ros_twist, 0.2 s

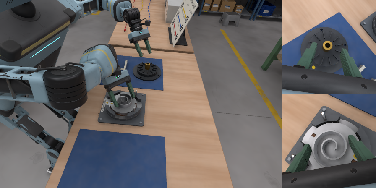R 483 19 52, 51 -35 -79, -56 -83 0, 82. L 489 338 111, 53 -39 -75, -59 -81 1, 52. Camera 666 -481 606, -16 70 -70, 96 27 6

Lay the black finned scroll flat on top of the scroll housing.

right_twist: {linear: {x: -0.001, y: -0.002, z: 0.035}, angular: {x: 0.00, y: 0.00, z: 0.00}}
right_gripper: {position: 0.082}
left_twist: {linear: {x: 0.022, y: -0.014, z: -0.020}, angular: {x: 0.00, y: 0.00, z: 0.00}}
left_gripper: {position: 0.052}
